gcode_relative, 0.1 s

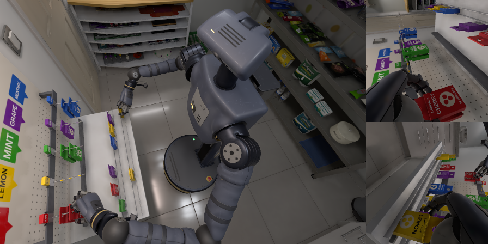R 457 -305 68, 70 0 -71, 0 100 0, 62, tips 15 8 125, 24 85 125, 7 86 126, -10 41 66, -21 39 60. L 644 210 237, 82 -2 -57, 2 100 0, 47, tips 15 -14 124, 24 -76 125, 6 -76 126, -10 -42 56, -22 -41 51. Base. Camera 346 311 948, -23 -42 -88, -94 31 9

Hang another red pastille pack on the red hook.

T1 G91 G1 X0.0 Y0.0 Z0.0 A0.0 B0.0 C0.0 S62.1
T2 G91 G1 X0.1 Y-0.2 Z-0.5 A0.0 B0.0 C0.0 S32.7
